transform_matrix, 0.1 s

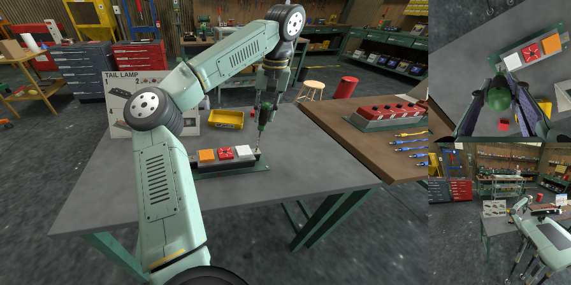R 690 -226 216, 0 -2 -100, 38 92 -1, 31. Base. Head -7 40. Camera 240 -9 496, 76 -9 -64, -11 -99 0
matrix: -0.924 0.382 -0.002 0.690 0.382 0.924 -0.015 -0.226 -0.004 -0.015 -1.000 0.216; gripper: 0.031
base: 0.000 0.000 0.000
head: -0.115 0.700

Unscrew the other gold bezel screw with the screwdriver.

matrix: -0.991 -0.131 0.006 0.691 -0.131 0.991 -0.014 -0.227 -0.004 -0.015 -1.000 0.213; gripper: 0.027
